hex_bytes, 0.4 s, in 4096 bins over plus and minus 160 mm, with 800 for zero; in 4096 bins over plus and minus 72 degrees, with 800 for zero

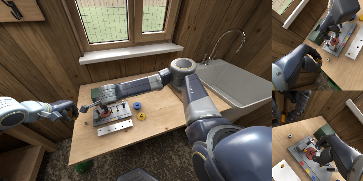R -187 474 336, 0 100 0, -63 0 78, 29, tips 15 25 124, 24 69 125, 6 69 125, -10 40 66, -22 39 59. L -312 424 252, 0 100 0, -17 0 -99, 5, tips 16 -35 124, 24 -56 125, 6 -54 125, -10 -42 57, -22 -41 51. Base. Head -18 43. Camera 538, 0 69 72, 100 0 0

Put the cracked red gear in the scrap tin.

7FE8039448037FE801DD67FE89180380176D800800767805800800800800800800800800800800800800FFF800800800800800800800800800800800800800800800800800800800800
